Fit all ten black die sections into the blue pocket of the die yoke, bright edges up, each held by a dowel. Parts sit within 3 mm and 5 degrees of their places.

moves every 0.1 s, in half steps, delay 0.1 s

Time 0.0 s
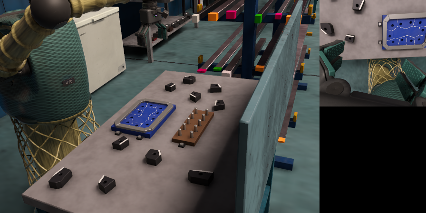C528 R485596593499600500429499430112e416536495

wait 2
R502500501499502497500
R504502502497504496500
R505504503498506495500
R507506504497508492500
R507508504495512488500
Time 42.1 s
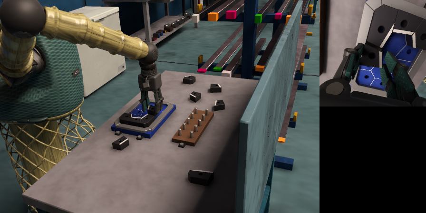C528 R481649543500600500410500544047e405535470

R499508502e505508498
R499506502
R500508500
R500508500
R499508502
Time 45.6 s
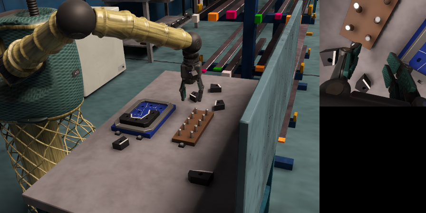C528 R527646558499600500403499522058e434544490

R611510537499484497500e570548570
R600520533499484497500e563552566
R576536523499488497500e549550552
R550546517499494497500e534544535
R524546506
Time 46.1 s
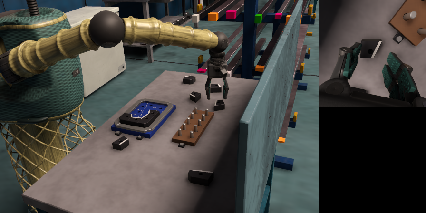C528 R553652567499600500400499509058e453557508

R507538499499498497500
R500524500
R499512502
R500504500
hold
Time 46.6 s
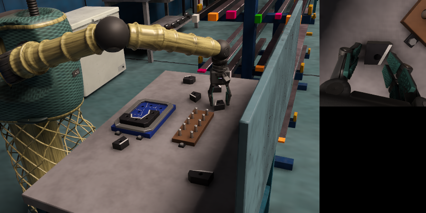C528 R555659567500600499400500508058e456562511

hold
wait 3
R498500499
hold
hold
R500500500500500500473
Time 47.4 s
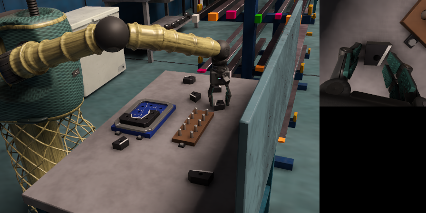C528 R554659567500600499400500508058e456562511

hold
hold
hold
hold
R499494502
R497486501
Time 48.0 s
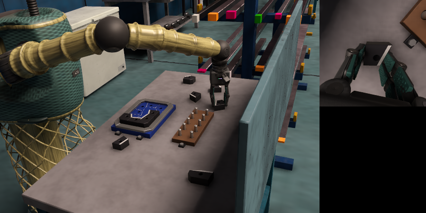C528 R554659567500600499400500508042e456562511

R484464496500504500500
R463442492500508500500e470458471
R435430487500514500500e454444454
R408434482500520500500e437430443
R390452477502524501500e430432439
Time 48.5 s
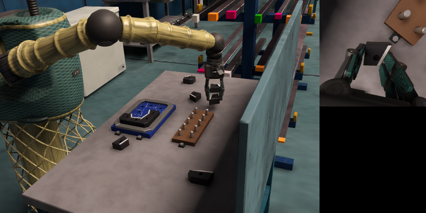C528 R546649565500600499401500514042e449554505

R384474476501526503500e429442441
R382490475501526503500e429450445
R381496477499526502500e429454450
R380496476499526502500e428460452
R381496477499526502500e428462456
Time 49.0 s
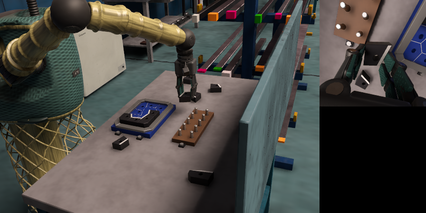C528 R515643559501600500407501538042e429538489

R394500479501522503500e436464467
R410506483501518503500e447450493
R440510489499514502500e466450514
R468510497499508502500e486464522
R487506498e496482516
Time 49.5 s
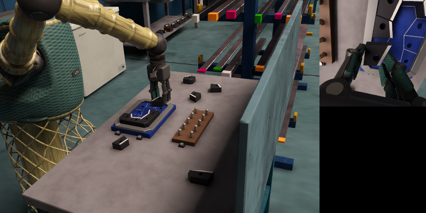C528 R489644554501600500416500555042e413526483

hold
hold
hold
hold
hold
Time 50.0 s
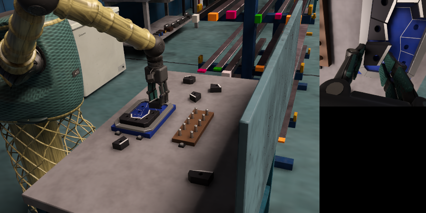C528 R488645554500600500417500556042e412523485

R498498499497502501500
R498500499496502503500e507486522
R497502501494502504500e510478532
R497506501e509480530
R499508502e507484526
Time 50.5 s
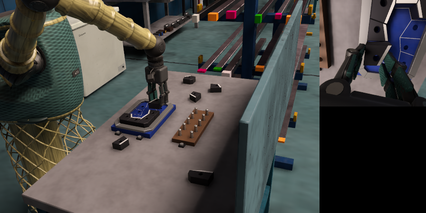C528 R487646553498600498418500557042e414521489

R500508500e506486523
R500508500e504486522
R500508500e506486523
R497508501e506486523
R499506502e506486523
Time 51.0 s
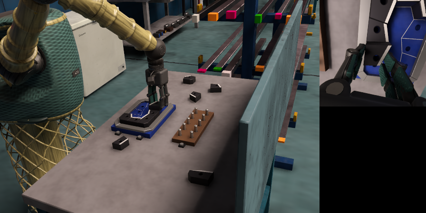C528 R487649553498600497418500557042e415517495

R500508500e508488524
R500508500e506488523
R499508502e505488525
R499508502e507490526
R499506502e508490524
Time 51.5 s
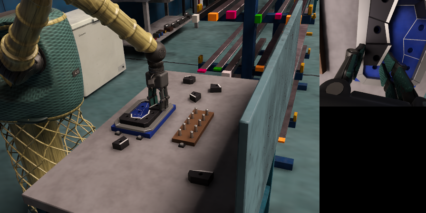C528 R487652553498600497418500557042e417514502

R500506500e506490523
R500506500e507490526
R500504500e505490525
R500504500e504492522
Re504496513
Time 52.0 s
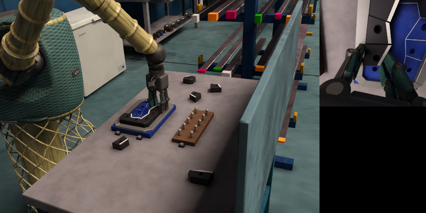C528 R487654553498600497418500557042e419511508

hold
R498504499500500500500
hold
R500498500
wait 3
R499500502500500500510
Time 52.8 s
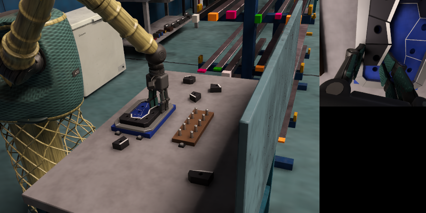C528 R487654553498600497418500557042e419510509

R499500502500500500507
hold
hold
R500498500
R500492500e496492507
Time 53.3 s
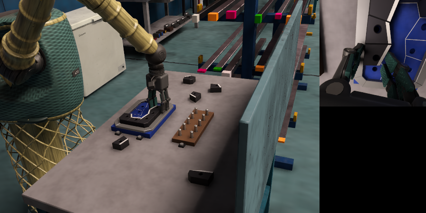C528 R487654553498600497418500557049e419510509

R500484500e490484515
R499468502e482472522
R501458507500496500500e479466532
R511468526500486500500e495476540
R524486550502474501520e519500532
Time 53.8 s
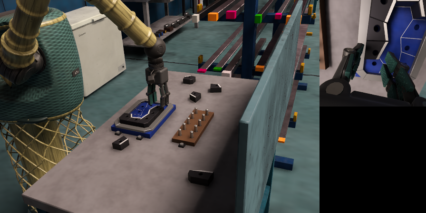C528 R488647554498600497416500555049e416504514

R538498578502458501500e542522524
R550502600502444501500e556536522
R553500611502438501500e564544528
R555500616502436501500e564546533
R557500617503434499500e565550536
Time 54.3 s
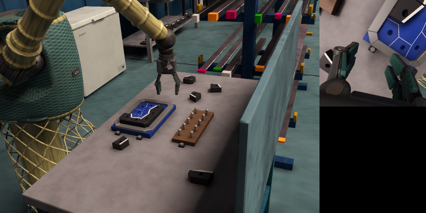C528 R500646579498600497401498510069e427510522

R557500617503434499500e563554539
R555500616503436499500e563556544
R555502616503436499500e560558549
R557500617503434499500e559560555
R555502616503436499500e557562561
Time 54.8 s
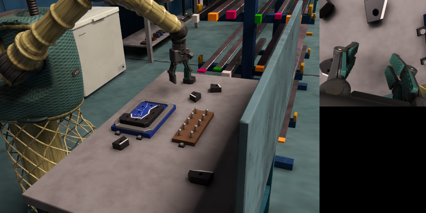C528 R516646612499600498414498449069e445525535

R553506611504438497500e553564563
R549516602504444497500e547564562
R536530575501458498500e537558551
R523544548501474498500e528548537
R511550522501486498500e519538519
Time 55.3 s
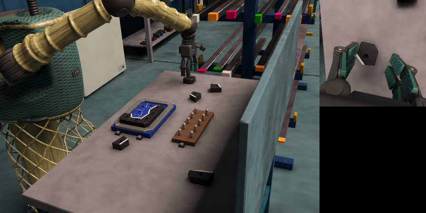C528 R528651638499600499449499414069e459542551

R504544506
R500530500
R501516498
hold
hold
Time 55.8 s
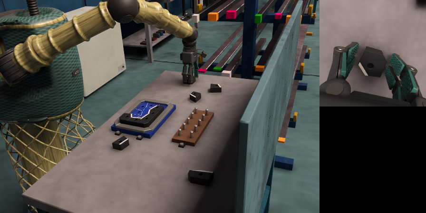C528 R529660639500600499452499412069e462549555

hold
R498500499501500498472
hold
R500498500
hold
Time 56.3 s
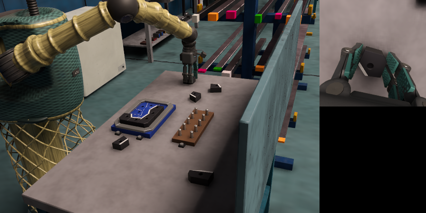C528 R529660639501600500452500412053e462549554

R500494500
R497486496500498500500
R491468482500488500500
R480446460500476500500e482470448
R466432435499462502500e473466416
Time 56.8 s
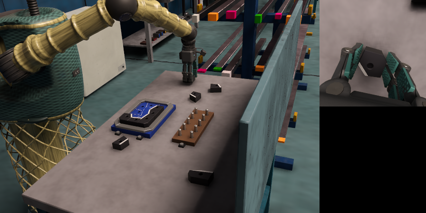C528 R528656636501600500458500409053e461547552

R455432409499448502500e463466393
R448448397499438502500e458474381
R445472393501434503500e458490380
R445488393499434502500e458502381
R445496393499434502500e454510384
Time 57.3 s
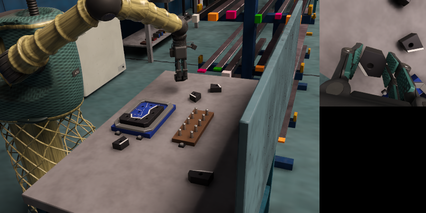C528 R514643611501600500511500401053e451539524

R443498392499434502500e449514386
R444498390499434502500e443516388
R445496393499434502500e439520392
R445496393499434502500e432522395
R447500401499438502500e433524407
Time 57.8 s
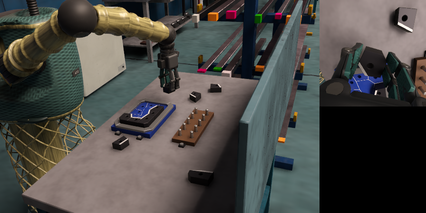C528 R499643581501600500567500426053e435543492

R455504416499448502500e441524422
R468506441499462502500e458520447
R483508467497478501500
R493508487497490501500
hold
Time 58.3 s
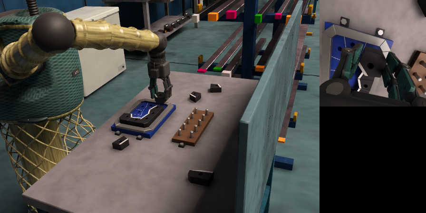C528 R490645564500600500590500455053e421548473

hold
R498496499
hold
hold
hold
R499500502
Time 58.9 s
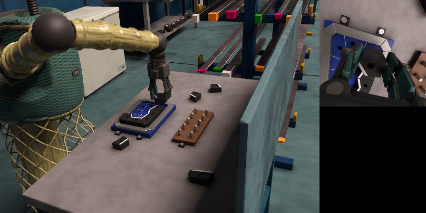C528 R490646564500600500590500456053e421549473

R498502504
R498504504
R499506502
R500506500
R500506500
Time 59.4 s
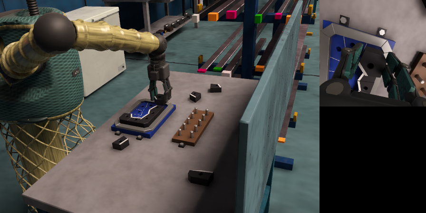C528 R490648564500600500590500456053e422549473

R499506502
R499508502
R500506500
R500504500
R499504502
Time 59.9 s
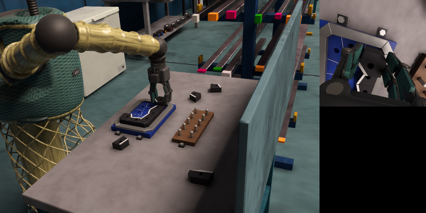C528 R490651564500600500590500456053e423550474

R499506502
R500506500e502512496
R500506500e502512496
R500506500e503506499
R499506502e503502499
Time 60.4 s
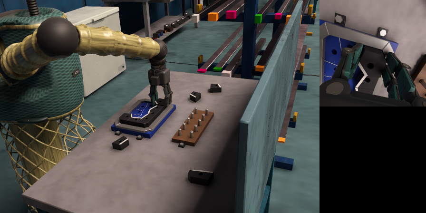C528 R490653564500600500590500456053e423552473

R499504502e502502501
R499502502
hold
hold
R500502500500500500510
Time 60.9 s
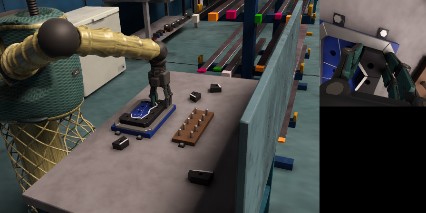C528 R490654564500600500590500456053e424553473

R500502500500500500506
hold
hold
R499494502
R499486502
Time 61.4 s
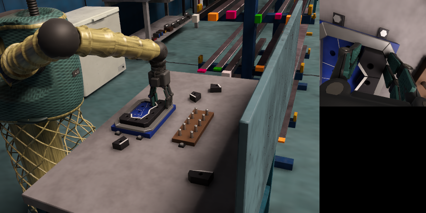C528 R490655564500600500590500456059e424553473

R500472500
R498458499
R492462489500502500500
R482478473500504500500e467496472
R468492445500506500491e449506456
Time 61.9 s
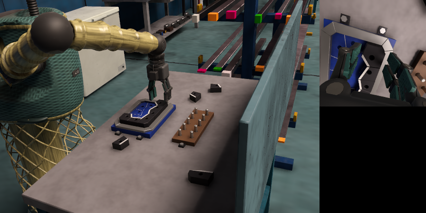C528 R489647562500600500589500455059e420549473

R452498419500510500500e424508438
R441500404500512500500e404514428
R435500399500512500500e394518427
R434500396499512502500e387524431
R435500395499512502500e383532435
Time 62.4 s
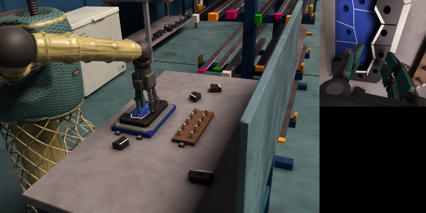C528 R474646538501600501584499446050e398552456

R433500394499512502500e379536442
R433500394499512502500e375540449
R436502397499512502500e377550455
R439510399499512502500e382560462
R447522414497510501500
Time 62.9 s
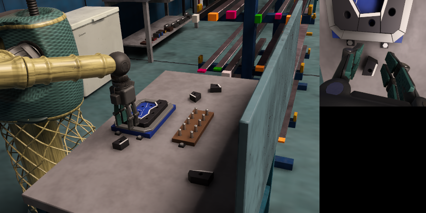C528 R456646510501600501578500437050e363564440

R460538437497508501500
R476546463
R492546485
R497536496
R500520500
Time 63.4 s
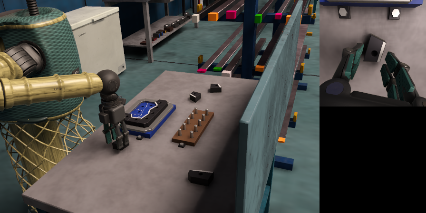C528 R448657497500600501575500434050e347575436

R499508502
hold
hold
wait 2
R502498501500502500473
hold
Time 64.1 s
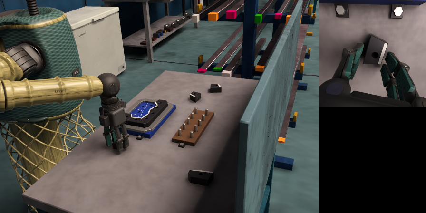C528 R448659497500600500575500433050e348575436

R500500500
hold
R499498502
R499492502
R501478503
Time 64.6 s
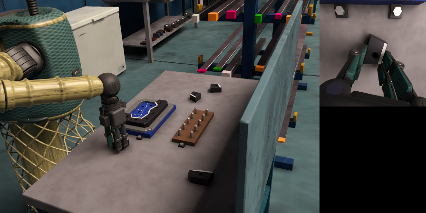C528 R448659497500600500574500433035e348575436

R504454513500504500500e503486504
R510436528500512500500e515478506
R520432557500528500500
R529442587500542500500
R539464608500552500500
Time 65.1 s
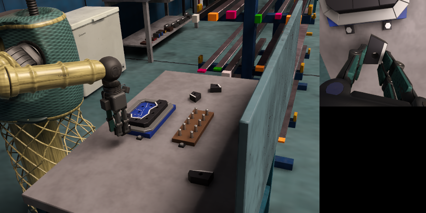C528 R451646506500600500563500422035e352569437

R542484619502556501500e614430545
R542494623503558499500e619440552
R542498620501560498500e619442561
R541498622501560498500e617442569
R542498623503560499500e613446578
